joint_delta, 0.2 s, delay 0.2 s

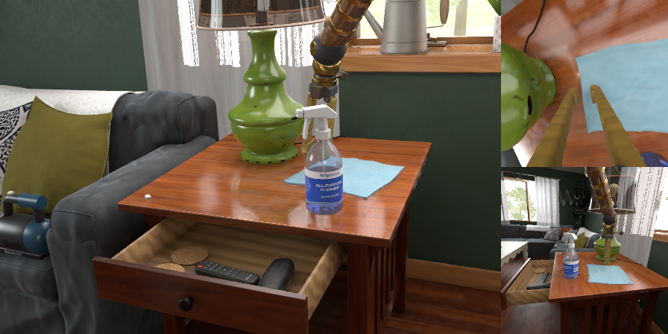R joints -43 54 76 4 38 52, 833 766 687, 13 18 -98, -20 -96 -20, 33. Camera -645 274 1188, 85 41 -33, 41 -91 -7

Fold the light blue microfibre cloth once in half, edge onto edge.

R489556399445641548500
